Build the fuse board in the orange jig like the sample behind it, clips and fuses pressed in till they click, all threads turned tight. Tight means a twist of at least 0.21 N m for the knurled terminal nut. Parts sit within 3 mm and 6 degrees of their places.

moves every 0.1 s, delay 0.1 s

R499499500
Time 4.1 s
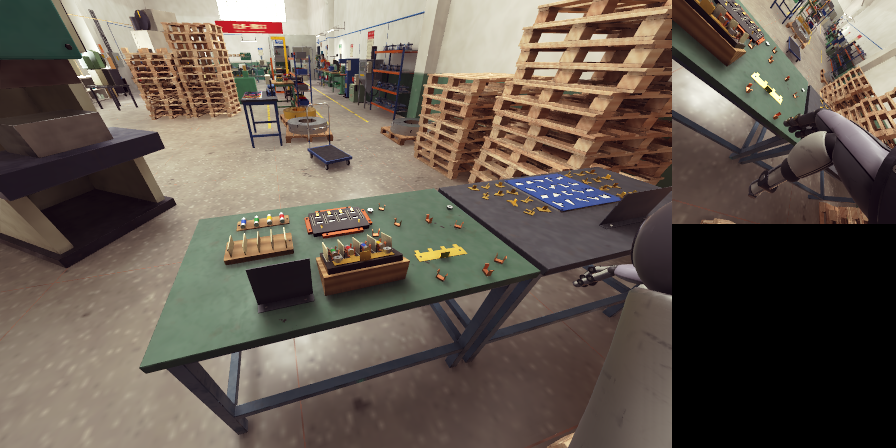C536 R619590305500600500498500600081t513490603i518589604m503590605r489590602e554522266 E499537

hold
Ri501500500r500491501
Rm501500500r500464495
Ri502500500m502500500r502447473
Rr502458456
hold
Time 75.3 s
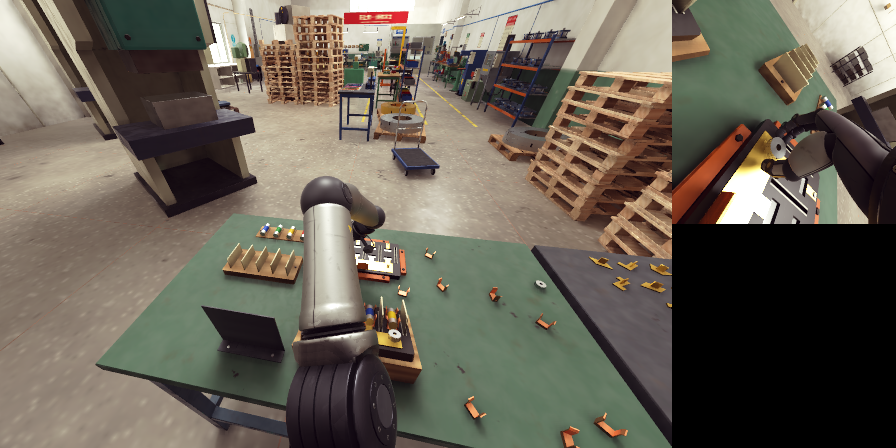C538 R501643381500600500400500510035t513516605i520563605m505563605r492533555e494554329 E420538

hold
hold
hold
hold
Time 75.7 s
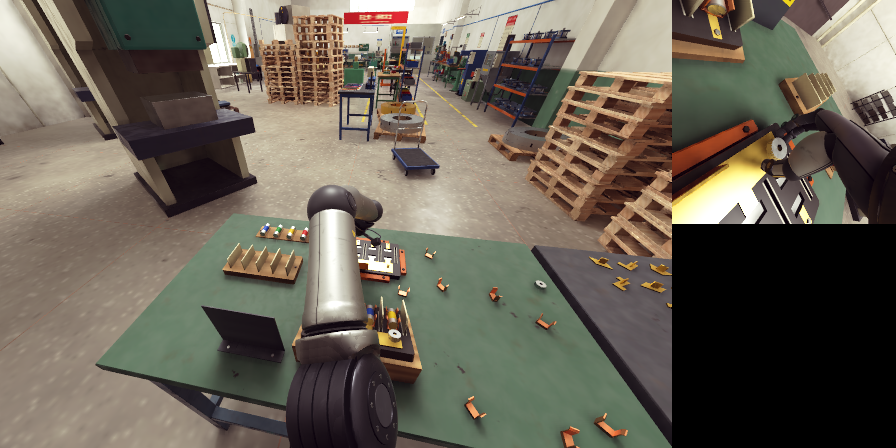C538 R502642381500600500401500486035t513516605i520563605m505563605r492533555e496559331 E420538

R500499500t500504500i500497500m500496500
Rt500506500i500495500m500495500
Ri500495500m500495500
Rt499505500i500495500m500495500
Rt499505500i500495500m501500500
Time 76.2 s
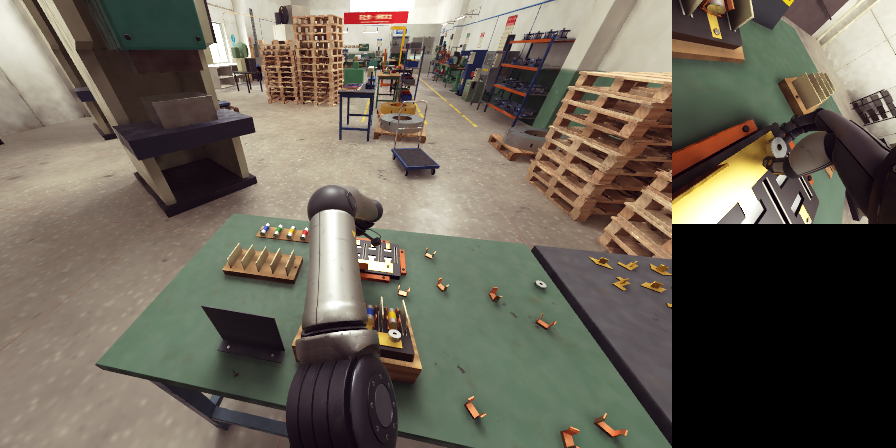C538 R502642381500600500401500486026t513520605i520559605m505559606r492533555e496559331 E420538

Rt500505500i500499500
R500499499t500503499i499498500m500497499
Rt501507498i499496499m499493498r500501499
R499499499500502500500t501509497i499494498m499492497r500500497
R499499499500520500500t501510497i499493498m500492497
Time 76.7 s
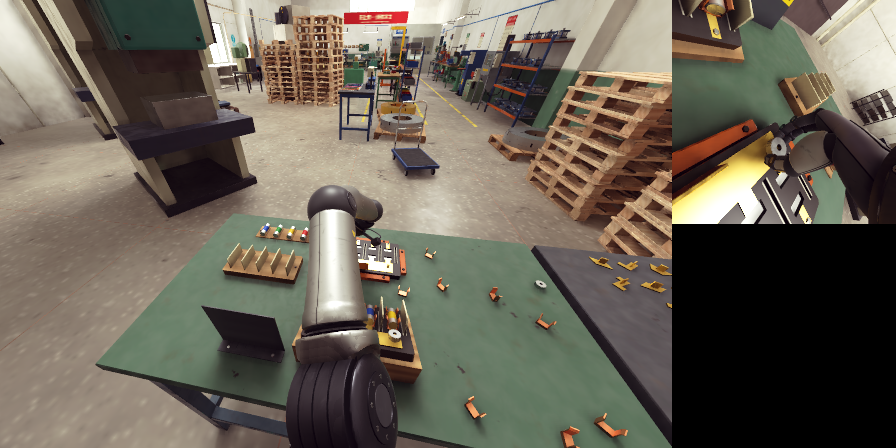C538 R502642381500600500401500487022t513523605i520557606m505558606r492534554e496559331 E420538

R499499499500541500500m500493498r500500498e491477491
R500499498500558500500t501511497r500500498
R500499498500566500500r500500498
R500499498500568500500t501513496m500493498r500500498
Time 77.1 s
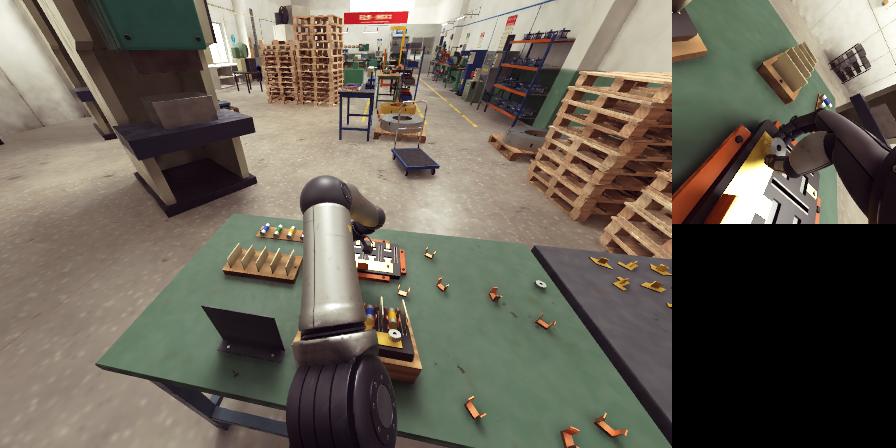C538 R501642381500600500405499531021t513523604i520556605m505557605r492534551e493554329 E420538

R500499499500569500500t501514496i499493499m500492498r500500498e479470481
R500499498500569500500t501515496r500501498
R500499498499569500500i499493498
R500499498499568500500r500501499
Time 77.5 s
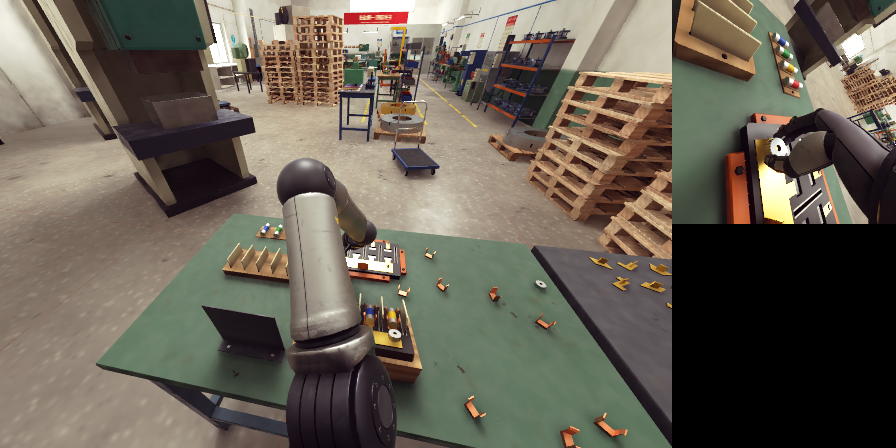C538 R501642381499600501455499589021t513523604i520556606m505557606r492534549e487544323 E420538

R500499498499568500500
R501499498500568500500
R500499498500569500500r500501499
R500499498500569500500
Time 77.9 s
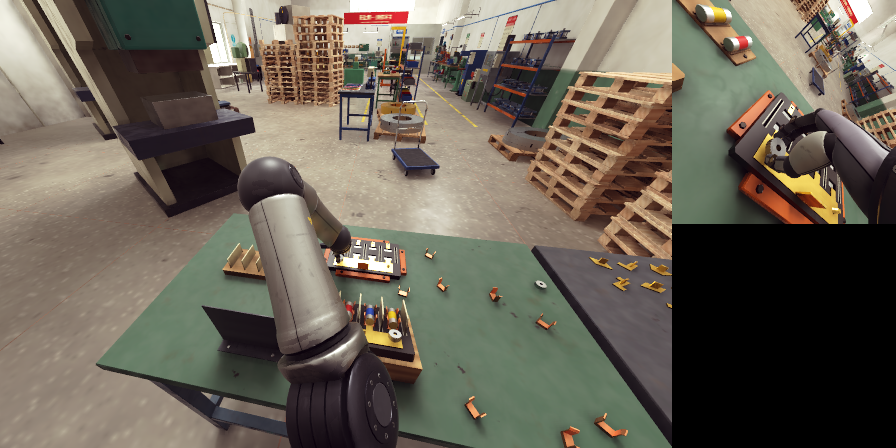C538 R501642381500600500531500595021t513523604i520556605m505556606r492535548e475541317 E420538

R500499498500569500500e478518499
R500499498499569500500
R500499498499569500500
R500499498499568500500
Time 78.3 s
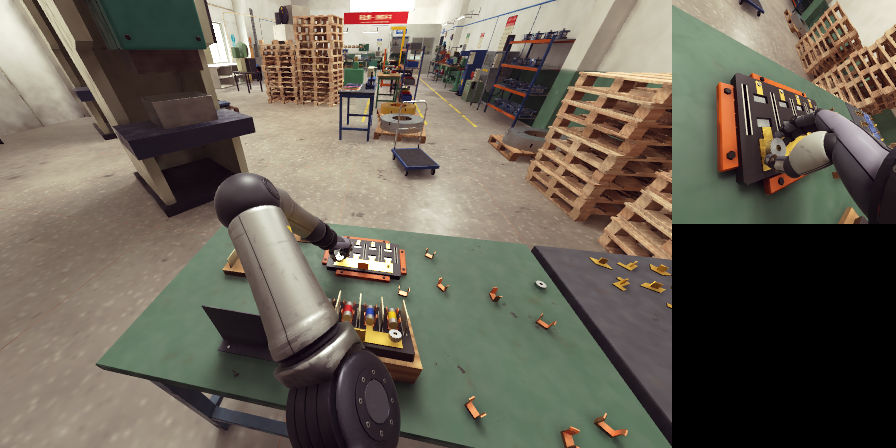C538 R501643381500600501590500545021t513523605i520556605m505556606r492536547e466546316 E420538

R500499498500568500500
R500499498500568500500
R500499498499569500500
R500499498499569500500
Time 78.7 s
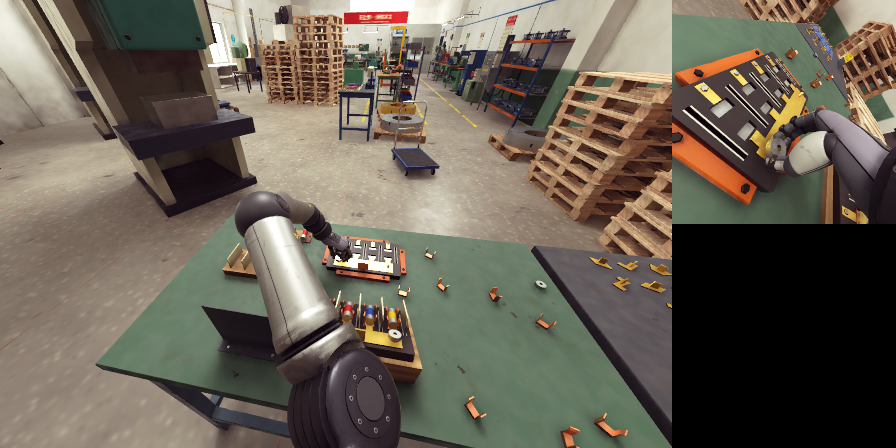C538 R501643381500600501595500468020t512523604i520556605m505556606r492536547e468557322 E420538

R500499498499566501500
R500499498499548500500
R500498498500527500500
R500498498500510500500
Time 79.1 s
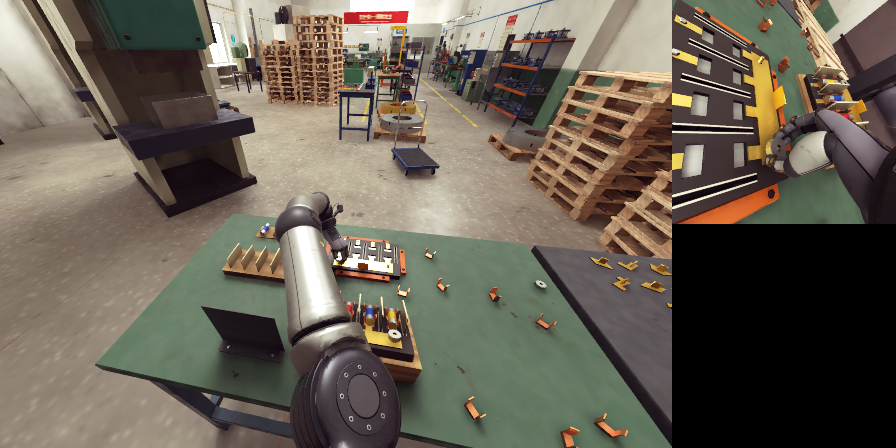C538 R501643381500600500554500416020t512523604i520556605m505556606r492536547e479571331 E420538

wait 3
Rt501508498i499496499m500496498
R499498498t500501500i500499500m500499500
Rt500499500i500501500m500501500
R499497498500496500500t500498500i500503500m500503500
